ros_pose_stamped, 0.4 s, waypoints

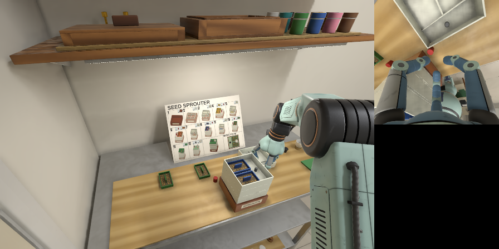R 469 -275 98, 0 12 -99, -87 -50 -5, 32, tips 0 -24 146, 21 12 146, -21 12 146. Base. Head -16 34. Camera 60 186 662, 80 -23 -56, -28 -96 0
pose: {position: {x: 0.4688, y: -0.2748, z: 0.0976}, orientation: {x: -0.865, y: 0.498, z: 0.031, w: 0.049}}
gripper: {position: 0.0320}
thumb: {thumb_x: 0.0000, thumb_y: -0.0238, thumb_z: 0.1463}
index: {index_x: 0.0208, index_y: 0.0120, index_z: 0.1464}
middle: {middle_x: -0.0210, middle_y: 0.0120, middle_z: 0.1463}
base: {forward: 0.0000, left: 0.0000, turn_left: 0.000}
head: {pan: -0.279, tilt: 0.595}

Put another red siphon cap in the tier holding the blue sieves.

pose: {position: {x: 0.4803, y: -0.2604, z: 0.0577}, orientation: {x: -0.865, y: 0.499, z: 0.029, w: 0.047}}
gripper: {position: 0.0220}
thumb: {thumb_x: 0.0000, thumb_y: -0.0213, thumb_z: 0.1458}
index: {index_x: 0.0170, index_y: 0.0101, index_z: 0.1452}
middle: {middle_x: -0.0171, middle_y: 0.0103, middle_z: 0.1450}
base: {forward: 0.0000, left: 0.0003, turn_left: 0.000}
